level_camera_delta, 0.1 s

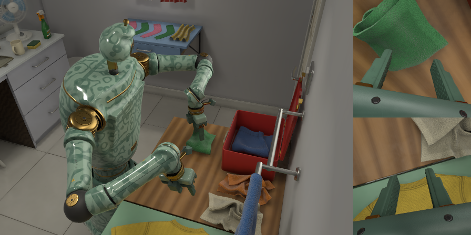R -1 875 715, 28 95 16, 90 -20 -39, 39. L 65 944 1093, 9 99 -7, 31 -10 -94, 58. Base. Camera 1026, -2 61 79, 100 4 0

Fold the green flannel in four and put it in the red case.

R500500500 L498499495503516494500 B500500500
